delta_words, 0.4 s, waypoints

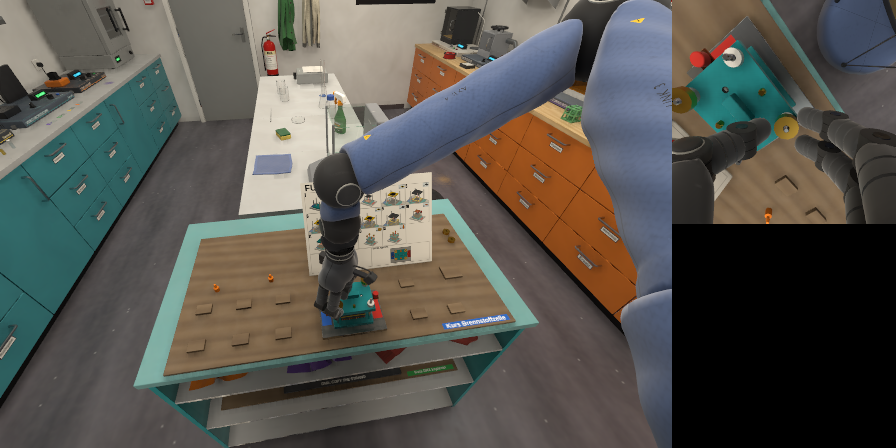R 6 619 396, 0 100 1, -53 1 -85, 24, tips 0 -24 177, 15 22 178, -15 22 178. Base. Head -4 42. Camera 761, 0 67 74, 100 0 0

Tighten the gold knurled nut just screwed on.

R left 2 ccw 45 open 1t500500500i500500500m500499500 B500500500 E499500
